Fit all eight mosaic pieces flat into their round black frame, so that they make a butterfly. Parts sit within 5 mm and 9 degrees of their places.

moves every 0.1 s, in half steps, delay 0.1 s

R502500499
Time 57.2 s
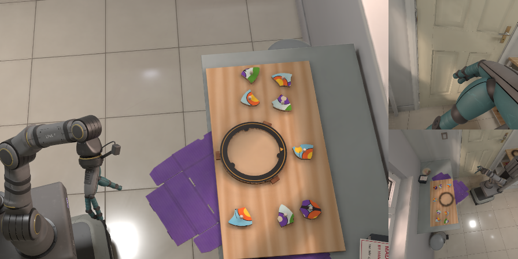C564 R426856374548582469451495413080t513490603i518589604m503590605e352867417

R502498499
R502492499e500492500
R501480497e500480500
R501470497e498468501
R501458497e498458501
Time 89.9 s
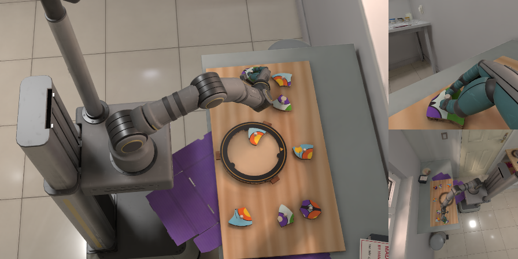C564 R535923519453566559578500563002t513528604i514548606m506537559e495834448

R501472497
R500452496500512500500
R496442491501524502500
R491444480501536502500
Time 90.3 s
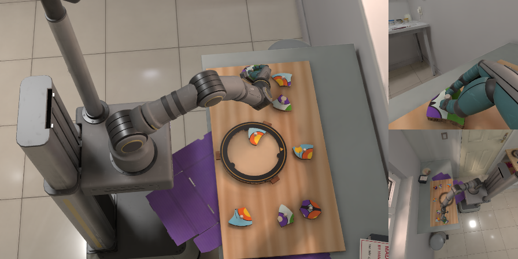C564 R535918519455566560580500560002t513528604i514548606m506537559e494831448

R487456466501544502500
R484472455500548500500
R483484448500548500500e470444496
R483494444500550500500
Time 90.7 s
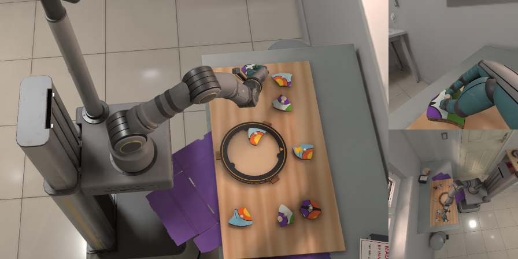C564 R534911514471565570592500538002t513528604i514548606m506537559e491819443

R483498444500550500500t501504499i500496499
R483500444500550500500
R483500444498550501500
R485500443498550501500
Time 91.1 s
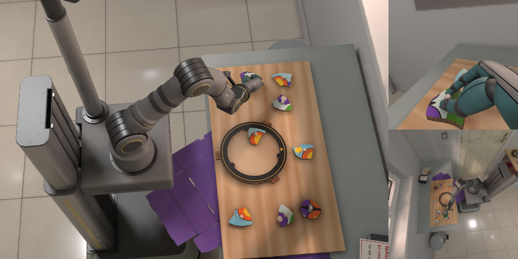C564 R531911505492565575599500511002t513528604i513549606m506537559e485812445

R483500444500552500500
R483500444500550500500
R483500444500550500500
R483500444500550500500
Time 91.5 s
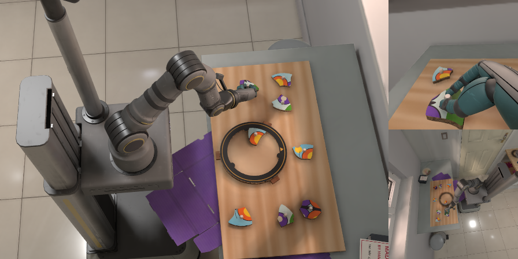C564 R529911496513565574598501482002t513528604i513549606m506537559e481808448

R484500446500552500500
R482500447498552501500
R482500447498550501500
R482500447500550500500e479496521
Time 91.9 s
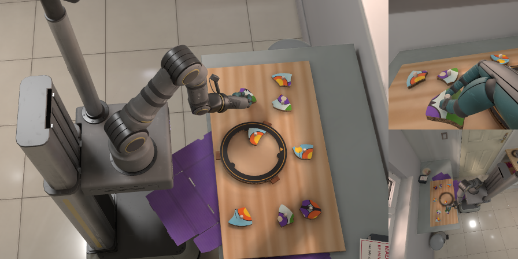C564 R527911487534566567589500454002t513528604i513549606m506537559e477806451

R483500448500550500500e481498522
R485500448500550500500
R485498448500550500500
R485500448500550500500
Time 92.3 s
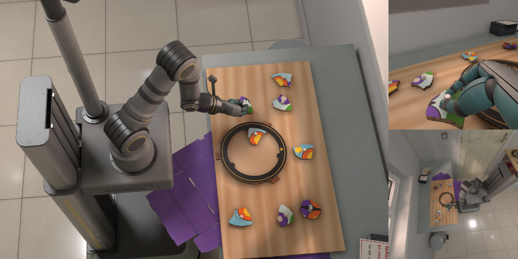C564 R525911478552566555572501431002t513528604i513549606m506537559e474806455

R486500449500552500500
R486500449501552502500
R486500449500550500500
R486500449500550500500
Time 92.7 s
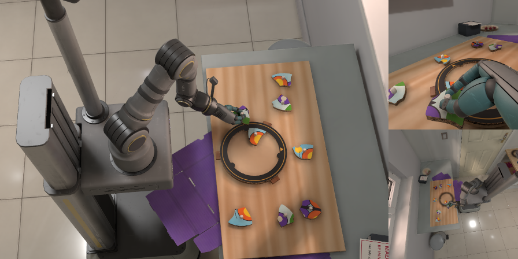C564 R523911469566566537549501413002t513528604i513549606m506537559e473806456

R486500449500550500500
R488500449501550502500
R488500449501550502500
R488500450500550500500
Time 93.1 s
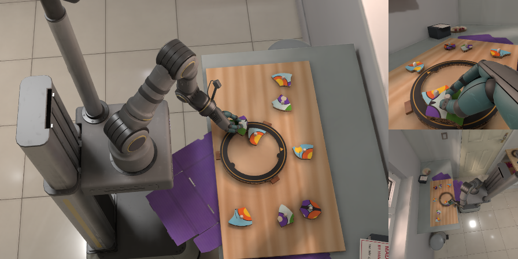C564 R521911460573566518522501402002t513528604i513549606m506537559e474807457

R488500450498550501500
R488500450498550501500
R488500450500550500500
R488502450500548500500
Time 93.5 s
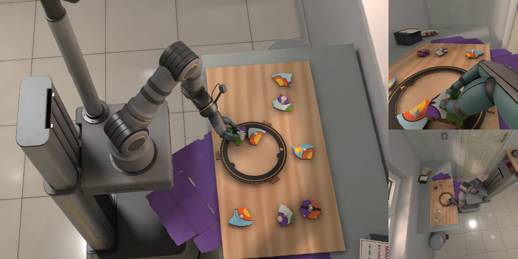C564 R519911451575566495493501400002t513528604i513549606m506537559e476808456

R490508454500546500500
R492518462500540500500
R496526471500534500500
R499530483500522500500
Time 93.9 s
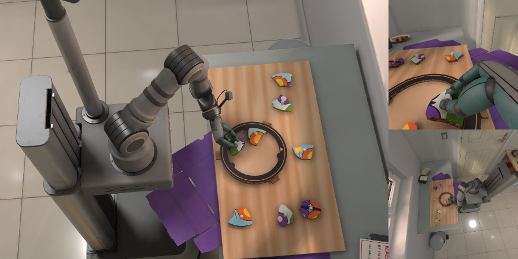C564 R517913443572566476468501405002t513528604i513549606m506537559e479810454

R500528491
R500518496
R499508498501502502500
hold
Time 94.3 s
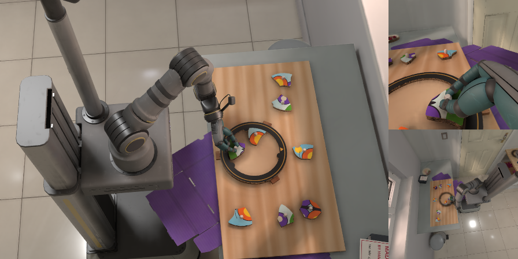C564 R516917441570566471461501408002t513528604i513549606m506537559e482815455

hold
hold
R501500497
R503502497496496502500
R503504497493494503500
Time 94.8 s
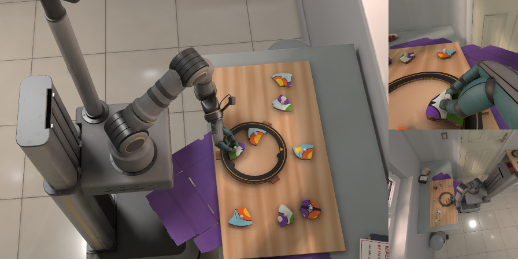C564 R516917441569566471460501408002t513528604i513549606m506537559e482815455

hold
R501506497
R501506497498500501500
R501510497
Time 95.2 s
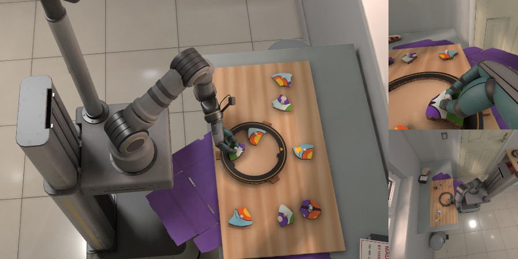C564 R517918441569566470463497407002t513528604i513549606m506537559e483816456

R499510498
R499512498
R499510498500498500500
R498508496500496500500
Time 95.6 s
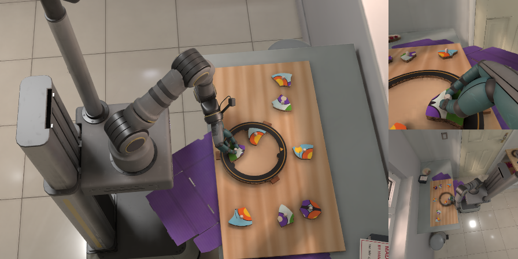C564 R516920441569566470463497407002t513528604i513549606m506537559e483818457

R498506496
hold
R499502498
hold
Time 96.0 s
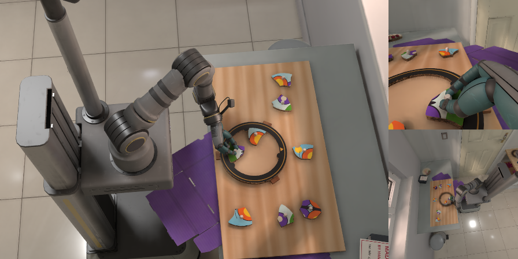C564 R516921441569566471464497407002t513528604i513549606m506537559e484819457

hold
Rt500502499i500498499
R500498500t499500500i500501500
Rt500499500
Rt500498500i500502500
R501496497t500497500
R501492497t500497500i499503500
R501482497t500492500i499509500m500500501
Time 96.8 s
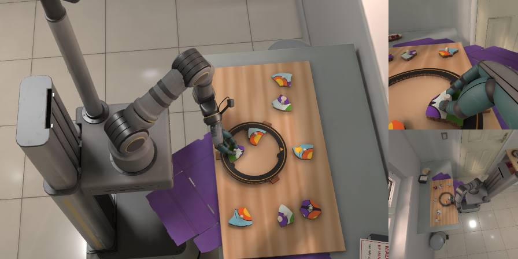C564 R516921441569566471464497407005t513526604i513550606m506537559e484819457

R504472498500496500500t500494500m500500502
R510462498500486500500
R519458494502474499500t500499500m500500502
R531464490502464499500
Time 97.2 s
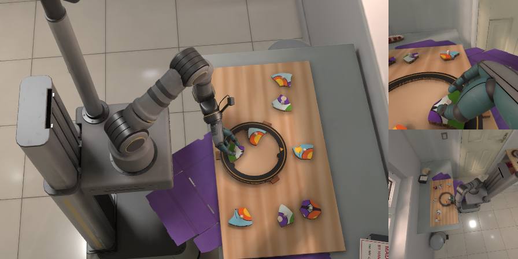C564 R517917441570566473467497406016t513519605i512559606m506537561e482815456

R542476490502456499500
R550488488500452500500
R551496488500450500500
R553498487500450500500
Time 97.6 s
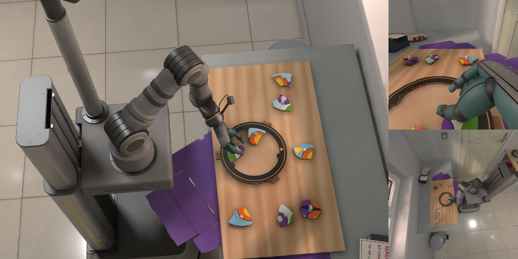C564 R523912440574566490489497401016t513519605i512559606m506537562e479809453

R554500489502450499500
R554500489502450499500
R552502489502450499500
R554502489502448499500
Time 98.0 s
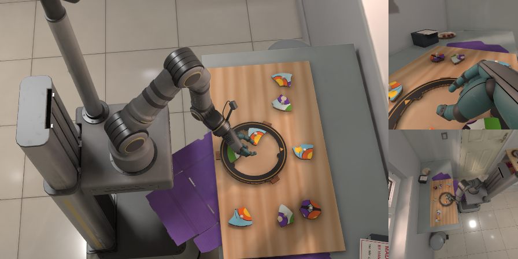C564 R532912439574566512518498402016t513519605i512559606m506537562e479808450

R555502490502448499500
R555500490502448499500
R555500490502450499500
R555500490502450499500
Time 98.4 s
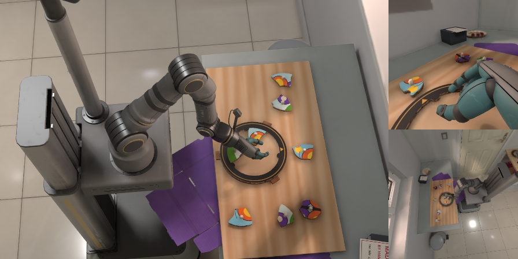C564 R541913438568566533546498411016t513519605i512559606m506537562e482808445

R557500490502450499500
R557500490500448500500
R555500490501448502500
R555502490501448502500
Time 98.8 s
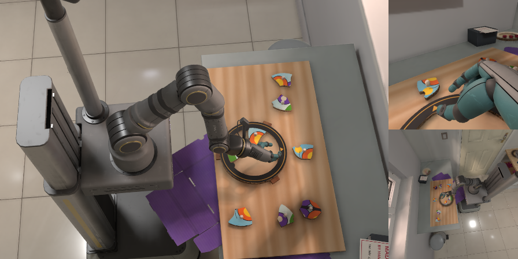C564 R550913437556565552569499428016t513519605i512559606m506537562e486809437

R557500490503450501500
R558502491502450499500
R558500491502450499500
R556502492500448500500
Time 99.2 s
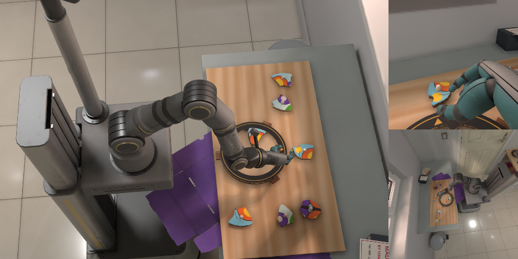C564 R559913436538565566587499451016t513519605i512559606m506537562e490813427

R556502492500448500500
R556506492500450500500
R551508492501454502500
R545510493501460502500
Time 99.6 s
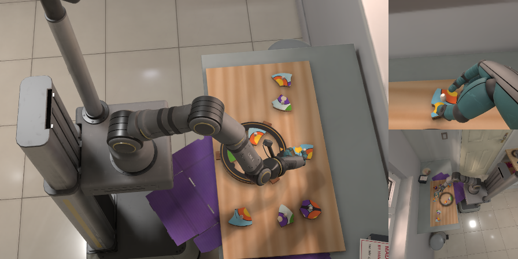C564 R568914435517565574598499478016t513519605i512559606m506537562e494820419

R537510494499468503500
R530510498500476500500
R523508498500484500500
R514506498
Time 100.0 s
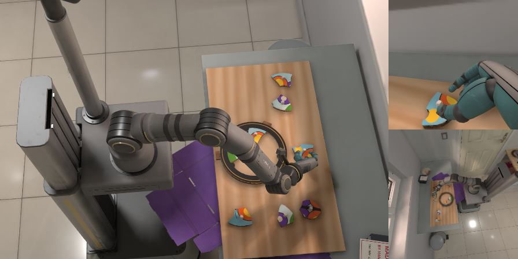C564 R574915435501565576600501499016t513519605i512559606m506537562e498830416

hold
hold
hold
hold
hold
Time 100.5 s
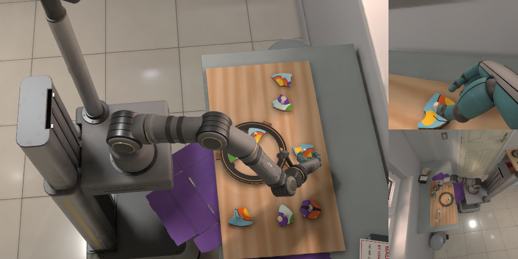C564 R576916434498565576600501502016t513519605i512559606m506537562e499833416

R501498502
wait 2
R499504507
R499510512
R499518522
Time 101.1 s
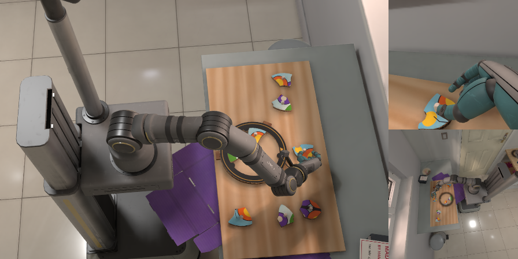C564 R576916435498565576600500502016t513519605i512559606m506537562e499833416

R499524527
R499526527
R498526521t500504500i501494499
R499520513t500506500i501492499
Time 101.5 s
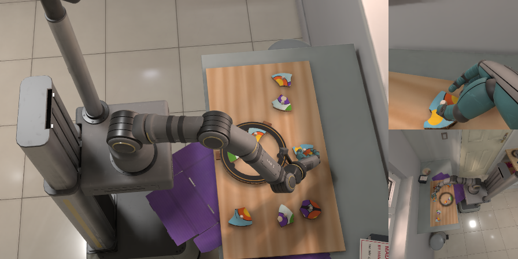C564 R576920439498565576600501502016t513519605i512559606m506537562e500835417

R501514506
R499508503t500505500i500495500
Rt500504500i500496500
R500500500t500504500i500496500
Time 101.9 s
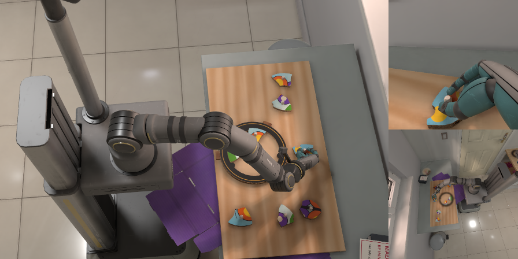C564 R576923441498565576600501502006t513525605i513552605m506537562e500837418

Rt500505500i501496500
Rt500501500i500499500
Rt500503499i500497499m500500499
Rt500504499i500496499m500500498
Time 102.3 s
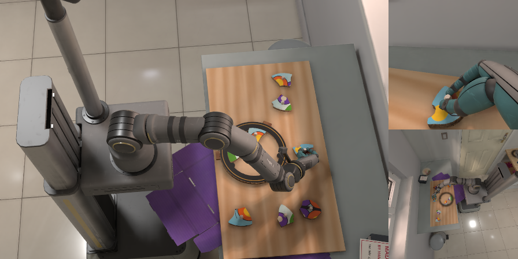C564 R576923441498565576600501502003t513528605i513549606m506537562e500837418

Rt500505499i501495499
Rm500500498
hold
R500492500
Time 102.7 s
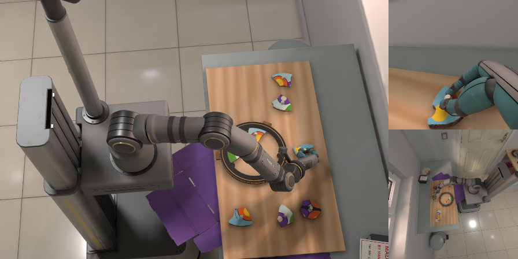C564 R576923441498565576600501502002t513528605i513549606m506537560e500837418

R500482500
R500470500500506500500
R497460499500514500500
R495456498500526500500e483438516
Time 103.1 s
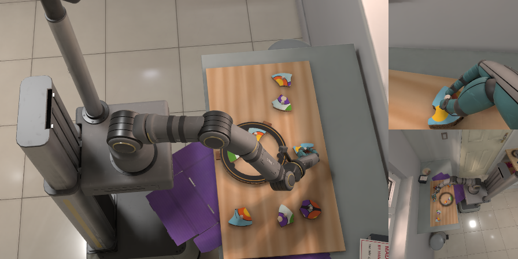C564 R576921441499565576600500502002t513528605i514548606m506537559e500835418

R490460498500536500500
R487468499500544500500
R482476499500546500500
R478480499500548500500
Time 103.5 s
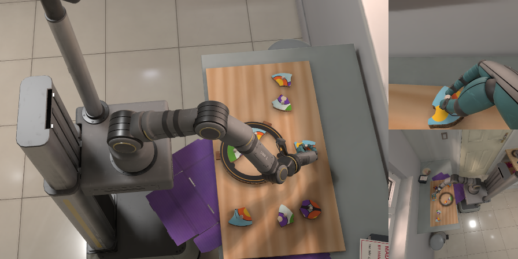C564 R575914440513564575599500483002t513528605i514548606m506537559e497825421

R472486497500546500500
R470490496500548500500
R470494496500548500500
R470496496500548500500
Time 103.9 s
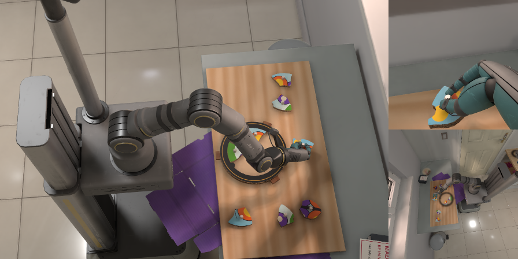C564 R572911440533564569590500457002t513528605i514548606m506537559e493817425

R468498497500548500500
R468498497500548500500
R470500496500548500500
R470500496500548500500e477492565
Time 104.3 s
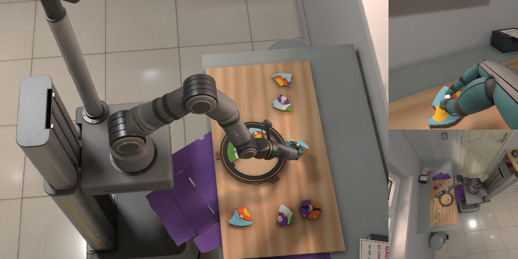C564 R567911439550564558575500434002t513528605i514548606m506537559e489813434

R470500496500548500500
R470500496500548500500
R471500498500550500500
R471500498500550500500
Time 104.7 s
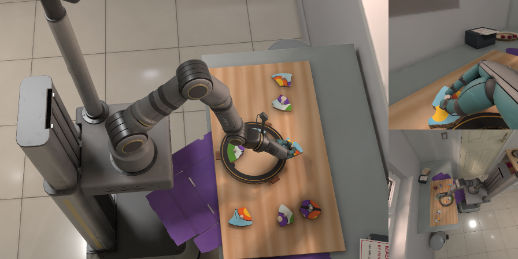C564 R562911438564564542555500416002t513528605i514548606m506537559e485812444

R471500498500550500500t501504499
R471498498500548500500
R472500497500548500500
R472500497500548500500
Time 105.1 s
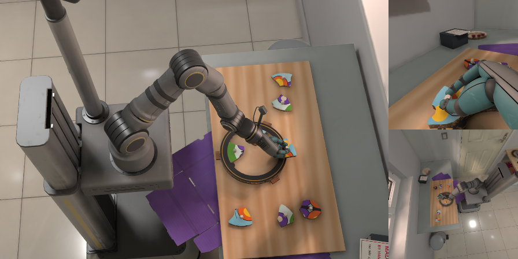C564 R558911438573564523529500404002t513528605i514548606m506537559e482812452

R472502497500548500500
R471500498500548500500
R471500498501548502500
R472502497501550502500
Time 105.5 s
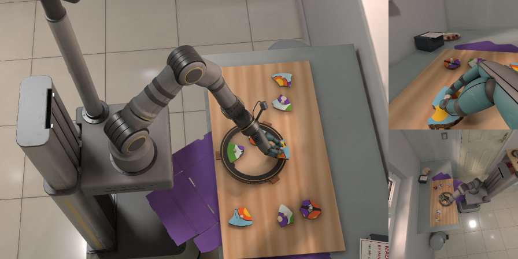C564 R553911437577564502503500400002t513528605i514548606m506537559e480813456

R475506498500550500500
R478510499500548500500
R478512499500544500500
R481516498500540500500
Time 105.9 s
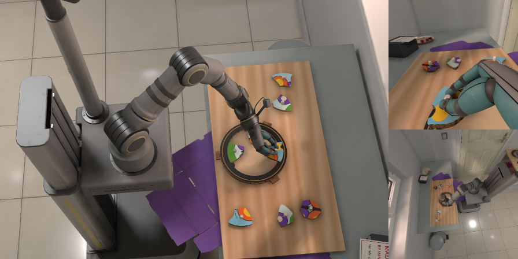C564 R549912436574564481475500403002t513528605i514548606m506537559e482816457

R487520499500534500500
R493522499500524500500
R497524499500514500500
R499518498
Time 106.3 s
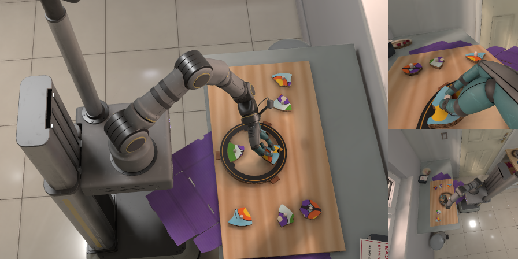C564 R546915436569564466455500411002t513528605i514548606m506537559e485822457

R499512498
R499504498
hold
hold
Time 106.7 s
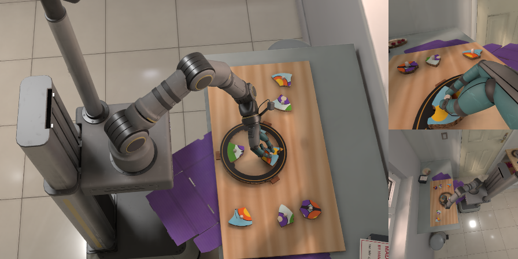C564 R546917436568564464453500412002t513528605i514548606m506537559e487824457

hold
R500500496503500501500
hold
R500502496
R501504497500502500500
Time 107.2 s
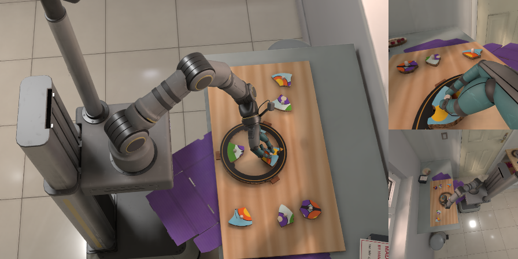C564 R546917435567565464453501412002t513528605i514548606m506537559e487824457

R501508497
R501510497
R499512498
R499512498
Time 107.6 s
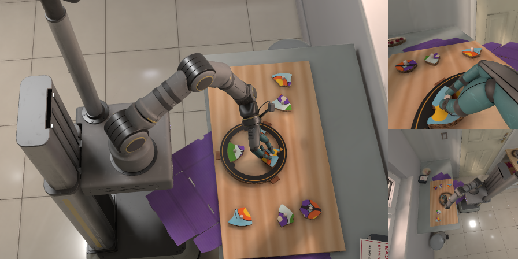C564 R546919435567564464452501412002t513528605i514548606m506537559e487825457

R502510499500498500500
R504506498
R504504498
R501504497
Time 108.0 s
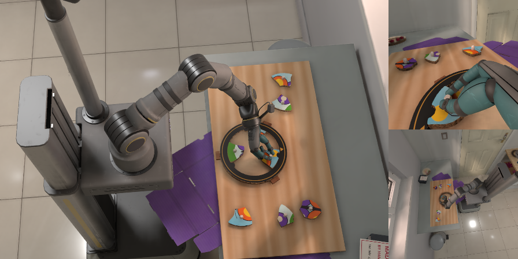C564 R546920435567564464453500412002t513528605i514548606m506537559e488826458

hold
hold
hold
Rt501503499i500497499
R501498497t500501500i500499500
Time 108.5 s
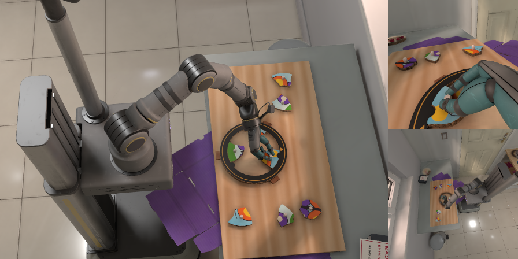C564 R546921435567564464453500412002t513528605i514548606m506537559e488827458

Rt500499500i500501500
Rt500499500i500501500
R500496500t500498500i500502500
R500492500t500498500i500503500
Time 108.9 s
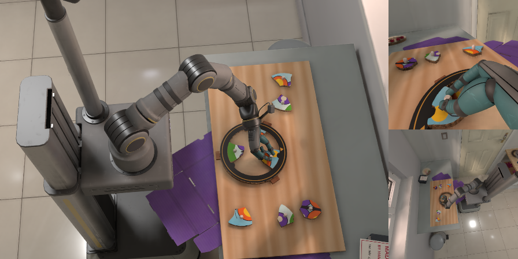C564 R546921435567564464453500412004t513527605i513550606m506537559e488827457

R500484500t500495500i500506500m500500501e491486504
R500474500500496500500t500493500i500509500m500500502
R502462505500488500500
R504458514500476500500t500497499i499504499
